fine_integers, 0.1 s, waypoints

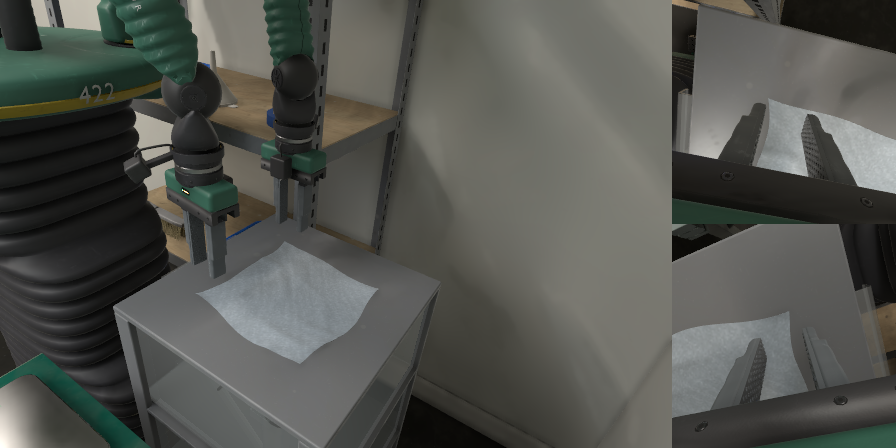R 420 -1 941, 1 0 -100, -99 16 -2, 38. L 442 191 938, 2 0 -100, 100 -3 2, 38. Camera 835 -372 1340, -40 76 -51, 85 51 9
41959,-73,94077,-20327,23846,-211,3839,44220,19076,93840,22463,21764,173,3833

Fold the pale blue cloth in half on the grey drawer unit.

41957,-2,93265,-20938,23223,-241,3839,44111,18973,93348,23066,21096,177,3833
